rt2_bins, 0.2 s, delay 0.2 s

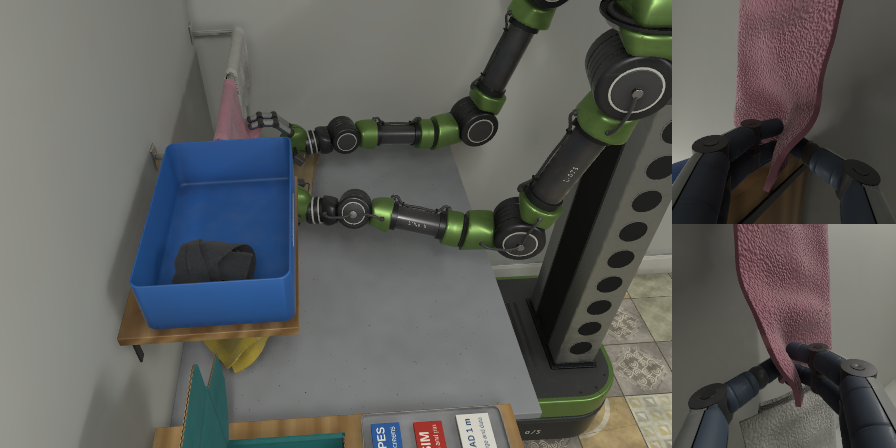R 750 -88 263, 78 25 57, -59 0 81, 1, tips 0 -7 142, 12 10 145, -12 12 146. L 745 103 261, 81 -12 58, 59 0 -81, 0, tips 0 7 141, 12 -9 145, -12 -9 145. Base. Camera 574 1041 1001, -1 -73 -68, -100 4 -3

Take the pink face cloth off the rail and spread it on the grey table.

0 127 128 128 128 128 128 255 128 129 127 128 128 128 128 128 128 128 128 128 128 128 128 255 128 128 128 128 128 128 128 128 128 128 128 128
